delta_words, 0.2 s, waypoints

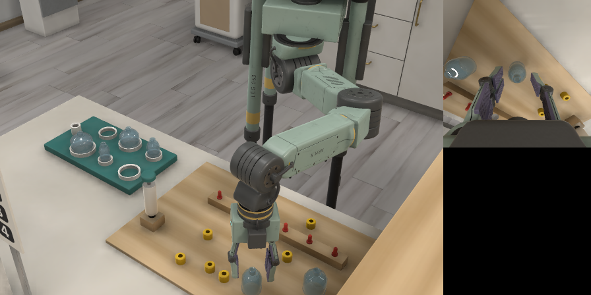R 61 811 737, 0 100 0, -100 0 -6, 54. Camera 883, 0 58 81, 100 0 0

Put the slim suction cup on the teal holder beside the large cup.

R down 20
